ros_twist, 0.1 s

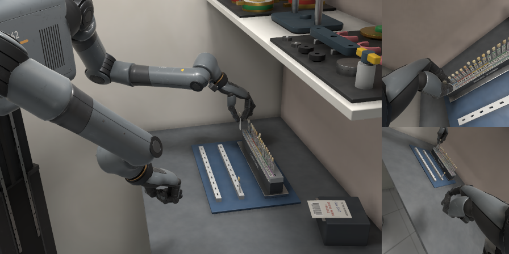R 442 -18 158, 1 0 -100, 46 89 0, 0, tips 36 77 95, 30 110 121, 6 41 65, -13 37 59. L 447 546 152, 4 2 -100, -81 -58 -5, 8, tips 24 -40 123, 24 -54 123, 6 -76 125, -15 -76 121. Base. Camera 890 -783 804, -38 81 -44, 91 41 -4

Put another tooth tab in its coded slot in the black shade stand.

right_twist: {linear: {x: 0.000, y: 0.000, z: 0.000}, angular: {x: 0.00, y: 0.00, z: 0.00}}
right_gripper: {position: 0.000}
right_thumb: {thumb_x: 0.000, thumb_y: 0.000, thumb_z: 0.000}
right_index: {index_x: 0.000, index_y: 0.000, index_z: 0.000}
right_middle: {middle_x: 0.000, middle_y: 0.000, middle_z: 0.000}
right_ring: {ring_x: 0.000, ring_y: 0.000, ring_z: 0.000}
left_twist: {linear: {x: 0.079, y: 0.089, z: -0.006}, angular: {x: 0.00, y: 0.00, z: 0.00}}
left_gripper: {position: 0.000}
left_thumb: {thumb_x: 0.000, thumb_y: 0.000, thumb_z: 0.000}
left_index: {index_x: 0.000, index_y: 0.000, index_z: 0.000}
left_middle: {middle_x: 0.000, middle_y: 0.000, middle_z: 0.000}
left_ring: {ring_x: 0.000, ring_y: 0.000, ring_z: 0.000}
cmd_vel: {linear: {x: 0.000, y: 0.000}, angular: {z: 0.00}}
